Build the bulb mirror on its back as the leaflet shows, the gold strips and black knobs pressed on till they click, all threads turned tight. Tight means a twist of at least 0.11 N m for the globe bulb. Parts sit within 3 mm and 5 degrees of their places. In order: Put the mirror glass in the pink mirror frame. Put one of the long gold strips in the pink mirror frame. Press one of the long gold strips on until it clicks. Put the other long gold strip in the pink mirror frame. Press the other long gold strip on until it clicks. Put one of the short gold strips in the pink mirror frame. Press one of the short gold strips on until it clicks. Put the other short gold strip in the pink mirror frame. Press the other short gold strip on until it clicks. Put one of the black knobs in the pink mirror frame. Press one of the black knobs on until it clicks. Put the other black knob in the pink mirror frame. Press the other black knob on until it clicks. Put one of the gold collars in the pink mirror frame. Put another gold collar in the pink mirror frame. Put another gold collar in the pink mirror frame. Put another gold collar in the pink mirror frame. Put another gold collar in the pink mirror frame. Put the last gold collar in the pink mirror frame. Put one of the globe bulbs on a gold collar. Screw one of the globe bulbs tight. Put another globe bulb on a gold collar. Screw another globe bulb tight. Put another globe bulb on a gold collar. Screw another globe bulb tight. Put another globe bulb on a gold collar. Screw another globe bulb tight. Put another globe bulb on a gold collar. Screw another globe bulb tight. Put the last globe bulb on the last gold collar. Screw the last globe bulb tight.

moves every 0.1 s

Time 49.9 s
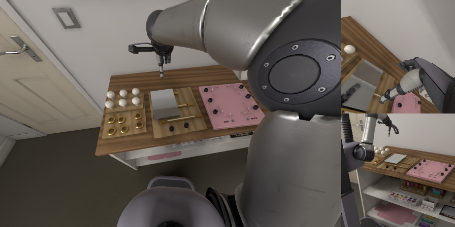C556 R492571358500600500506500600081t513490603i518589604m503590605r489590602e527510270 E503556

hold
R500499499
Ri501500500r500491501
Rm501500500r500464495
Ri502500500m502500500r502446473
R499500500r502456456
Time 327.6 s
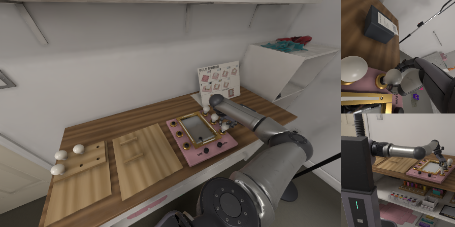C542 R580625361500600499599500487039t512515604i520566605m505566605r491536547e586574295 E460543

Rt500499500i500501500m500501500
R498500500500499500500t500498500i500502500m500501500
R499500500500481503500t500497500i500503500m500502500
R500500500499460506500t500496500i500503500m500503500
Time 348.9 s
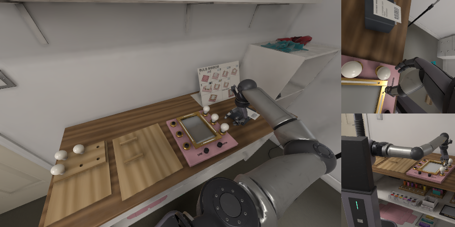C542 R582611358453588504585547477050t512508604i520571606m505571605r492534555e591571287 E460543

hold
hold
B501504500
B504516500
B508531501
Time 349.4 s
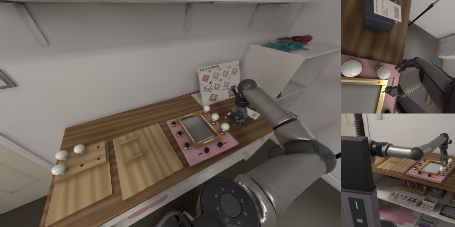C543 R581612358452588504585547477050t512508604i520571606m505571605r492534555e589571286 E460543

B512544501
R495497498500500499500 B513550501
B513548501
B511540501
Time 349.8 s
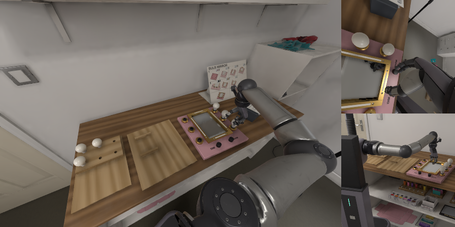C542 R582611358453588504585547477050t512508604i520571606m505571605r492534555e592571287 E460543

B507527500
B503511500
hold
R502501501
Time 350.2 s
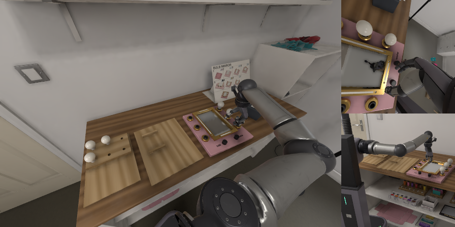C542 R582611359453588504585547477050t512508604i520571606m505571605r492534555e591571287 E460543

hold
hold
hold
hold
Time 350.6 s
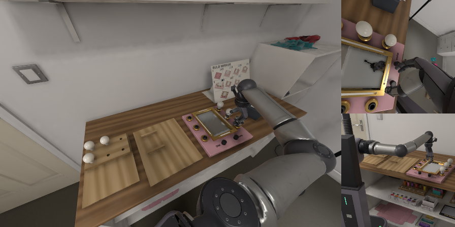C542 R582611358453588504585547477050t512508604i520571606m505571605r492534555e591571287 E460543

hold
hold
hold
R483499498501492499500t500496500i500503500m500503500
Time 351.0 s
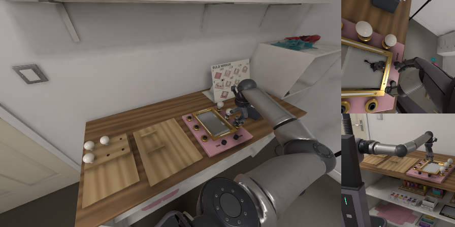C542 R582611358453588504585547477050t512508604i520571606m505571605r492534555e591571287 E460543

R467500497502483498500
R448501496503472497500
R436501495504466496500
R429502494504462495500
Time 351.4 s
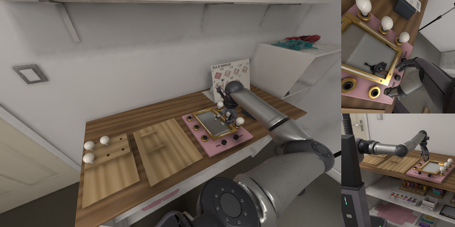C542 R566612357457590493590544506057t512505604i520574606m505574605r492534555e590571287 E460543

R426502493505460495500
R425502493505460496500
R425502493505460496500
R425502493504460496500
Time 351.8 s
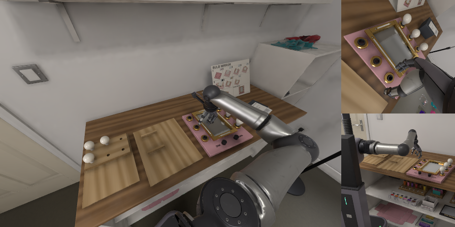C542 R542613355468593481580538547057t512504604i520574606m505574605r492534555e587572293 E460543

R425503493504460496500
R424503492505460497500
R424503492505460497500
R424502491506460498500
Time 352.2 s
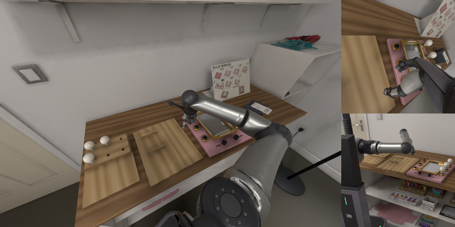C542 R518614352482595474552531579057t512504604i520574606m505574605r492534555e580573304 E460543

R425502492506460499500
R425502491506460499500
R425502491506460500500
R425502491506460501500
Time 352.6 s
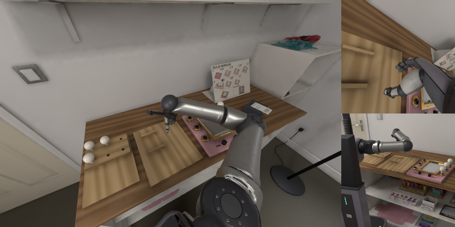C542 R494615350495597475512525596057t512504604i520574606m505574605r492534555e568574315 E460543

R426503491505460501500
R426503491505461502500
R426503490505461503500
R426502490506460504500
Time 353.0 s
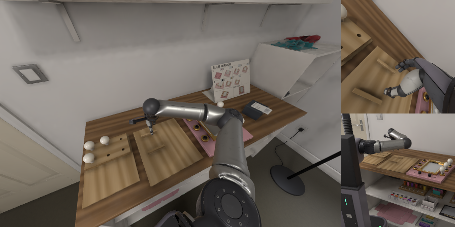C543 R471616347504598480468520593057t512504604i520574606m505574605r492534555e554575324 E460543

R426502490506460505500
R427502490505460505500
R427503491505460505500e450516509
R427502491505460506500e449519506
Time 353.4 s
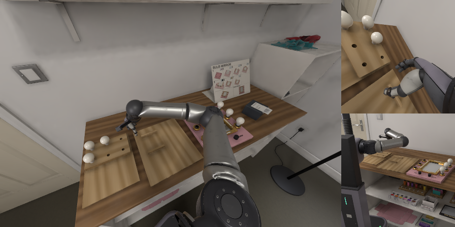C542 R447617345506599488429513570057t512504604i520574606m505574605r492534555e538576328 E460543

R427503491505460506500e447516503
R427503491504460506500e445512499
R429503491504461506500e441508496
R435503491504464506500e445509492
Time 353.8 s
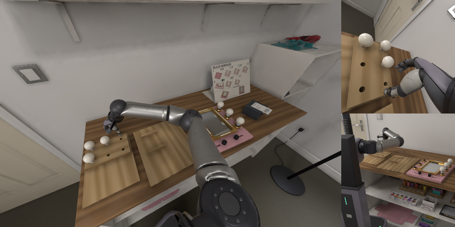C543 R423618342504600495405506532057t512504604i520574606m505574605r492534555e520580329 E460543

R443503492504469506500
R458505494503477504500
R472508496502485503500
R486508497
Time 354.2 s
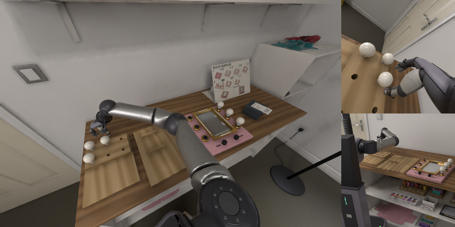C542 R410620341501600498400501507057t512504604i520574606m505574605r492534555e506582326 E460543

R494507498
hold
hold
hold
hold
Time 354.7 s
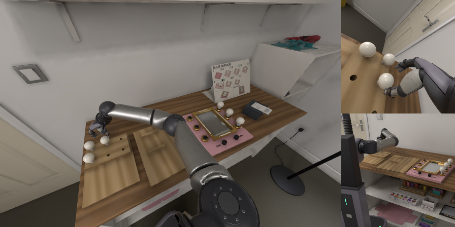C543 R409622341500600499400500506057t512504604i520574606m505574605r492534555e504583325 E460543

hold
hold
R501499499
R502499499
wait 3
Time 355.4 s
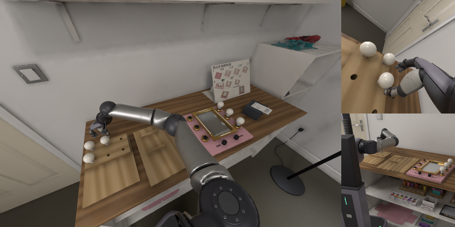C543 R409622341500600499400500506057t512504604i520574606m505574605r492534555e505583325 E460543

hold
R500508499501499500500
R499517499
R499524499
R499523499501500500500t500505500i500497500m500496500
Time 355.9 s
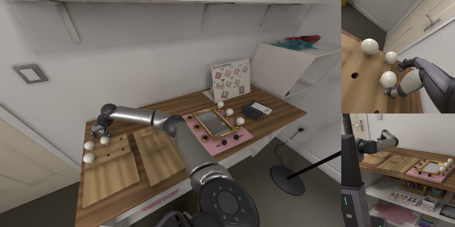C543 R409626341500600499400500505057t512504604i520574606m505574605r492534555e505585325 E460543

R500517498t500512500i500489500m500488500
R500509498t500512500i500489500m500488500
Rt500501500i500499500m500499500
R500501499t501505499i499500499m500499499r500500499
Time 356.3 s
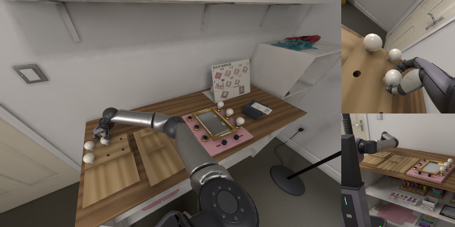C542 R409630341500600500400500505041t512512605i520566606m505566606r492534555e505586325 E460543

Rt501512498i499497499m500496498r500500498
Rt501516497i499493499m500492498
Rr500500498
Rt501516497i500491499m500491498r500500498
R500496499r500500498e501503499
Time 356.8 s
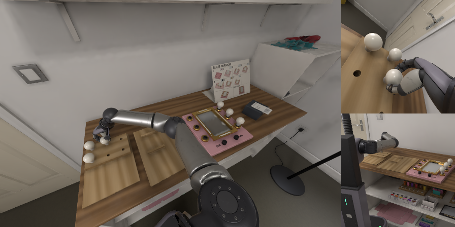C542 R409631341500600500400500505039t513514604i520566605m505566605r492534553e505586325 E460543

R500492499r500500498
R500486499i499492499r500500498
R500483499
R499481499r500500498
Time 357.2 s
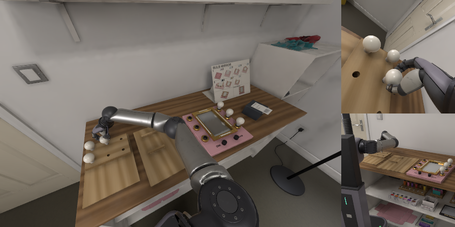C543 R409628341500600500400500505039t513514604i520566605m505566605r492534550e505586325 E460543

R500483499
R500486499
R500490498t500516497r500501498
hold
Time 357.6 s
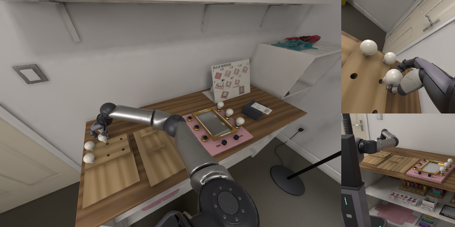C543 R409623341500600500400500505039t513514604i520566605m505566605r492534548e505584325 E460543

hold
hold
R500499499t501516497r500501499
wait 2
R514498504500501500500
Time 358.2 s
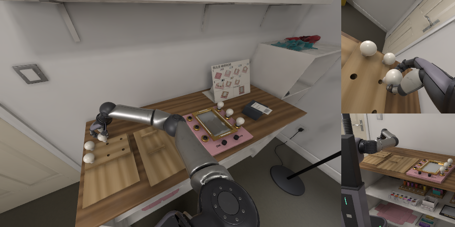C543 R409623341500600500400500505039t512514604i520566605m505566605r492536546e505584325 E460543

R529497510500502500500e527502508
R546497517500503500500e545503510
R557497522500504500500e554502509
R564497524500505500500e559499507
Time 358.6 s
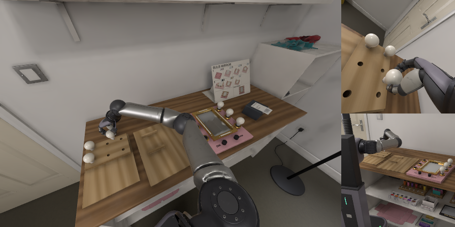C543 R421622346500600500400500508039t512514604i520566605m505566605r492536546e516584328 E460543

R566497525500505500500e560498503
R567496525500505499500e558498499
R567496525500505499500
R567497525500505499500
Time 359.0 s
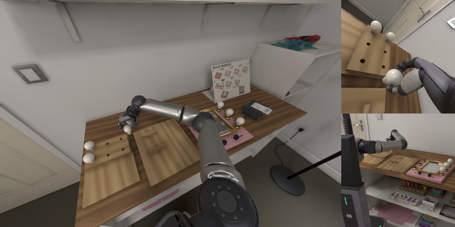C543 R443621354500600500401500514039t512514604i520566605m505566605r492536546e535583328 E460543

R566497525500505500500
R566497525500505500500
R567497525500505500500
R567497525500506499500t502516497e542494483
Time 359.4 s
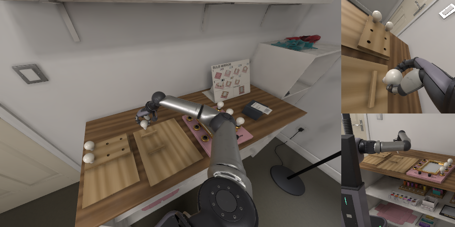C543 R464620363500600500402500520039t512514604i520566605m505566605r492536546e552581324 E460543

R567497526500506499500e538496482
R566497526500505499500
R566497526500505500500
R566496525500505500500
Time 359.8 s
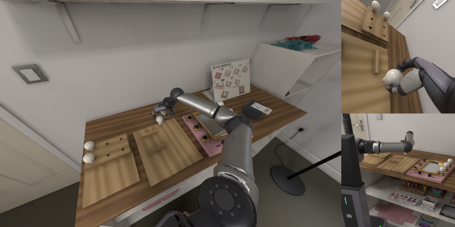C543 R486620372500600500403500525039t512514604i520566605m505566605r492536546e564579318 E460543

R567496525500505500500
R567497525500505499500
R566497526500505499500
R566497526500505499500
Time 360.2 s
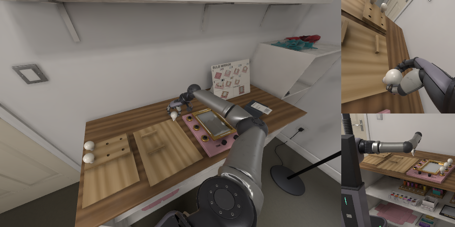C543 R508619380500600500405501531039t512514604i520566605m505566605r492536546e571576313 E460543

R564497525500505500500
R559498522500505500500
R549500518500504500500
R534503513
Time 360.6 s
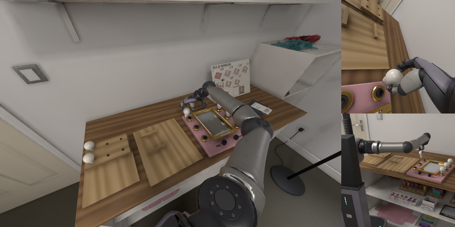C543 R528619388500600499407500536039t512514604i520566605m505566605r492536546e572575312 E460543

R521507508500502499500
R510508504
R503507501
hold
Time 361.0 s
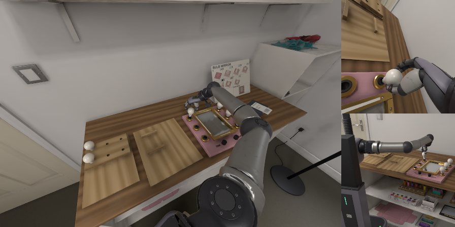C543 R533621390501600499407501538039t512514604i520566605m505566605r492536546e572576312 E460543

R499501499
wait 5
R498499499
hold
hold
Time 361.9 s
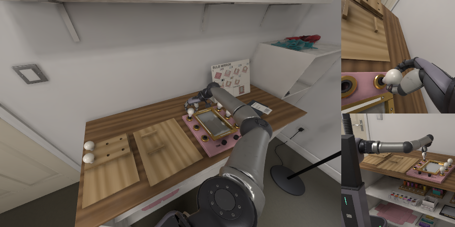C543 R533622390501600499407501538039t512514604i520566605m505566605r492536546e572576312 E460543

hold
hold
R500500499501500501500
R501501499
R501503499501500501500
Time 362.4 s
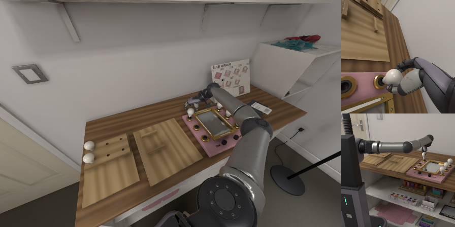C543 R533622390500600500407500538039t512514604i520566605m505566605r492536546e572576312 E460543

R500505499
R500507499
R500507499500503500500
R500505499500520500500
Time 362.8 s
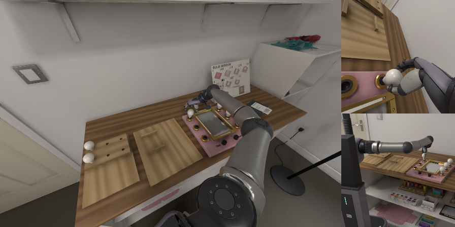C543 R533624390500600500408500540039t512514604i520566605m505566605r492536546e573576311 E460543

R499503499500539500500
R499501499500552500500
R499501499500556500500
R499501499501557501500
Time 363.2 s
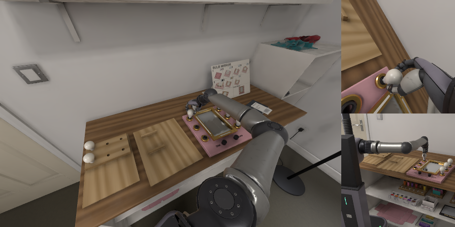C542 R533625390501600499443501582039t512514604i520566605m506566605r492536546e579574306 E460543

R499501499501558500500
R499501499501559500500
R499501500501562500500
R499501500501564499500
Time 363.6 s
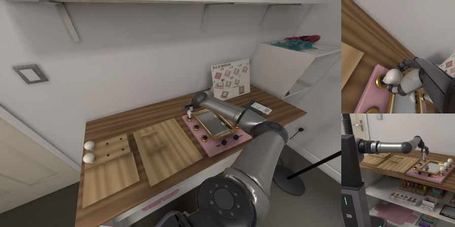C542 R533625390500600499505501600039t512515604i520566605m506566605r492536546e579574306 E460543

R499501500501565499500
R499501500501566499500
R499501500501566499500e458520531
R499501500500561499500
